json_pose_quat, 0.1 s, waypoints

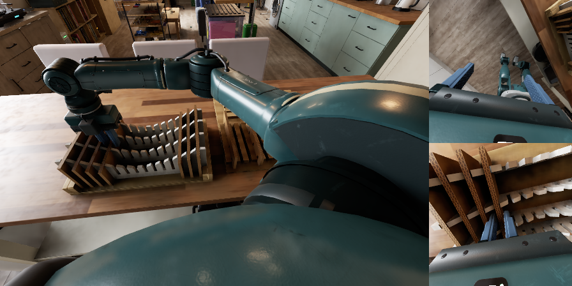R 544 -81 81, 0 0 -100, -63 -78 0, 17. L 318 243 295, 0 0 -100, 0 -100 0, 110. Base. Head -46 49. Camera 84 -56 466, 46 -47 -75, -72 -70 0
{"right": {"position": [0.544, -0.081, 0.081], "rotation": [0.000, 0.942, -0.335, 0.000], "gripper": 0.017}, "left": {"position": [0.318, 0.243, 0.295], "rotation": [0.002, 1.000, 0.000, 0.000], "gripper": 0.110}, "base": [0.000, 0.000, 0.000], "head": [-0.798, 0.851]}

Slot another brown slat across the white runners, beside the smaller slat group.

{"right": {"position": [0.544, -0.081, 0.101], "rotation": [-0.001, 0.941, -0.337, 0.000]}, "left": {"rotation": [0.000, 1.000, 0.000, 0.000]}, "base": [0.000, 0.000, -0.001]}
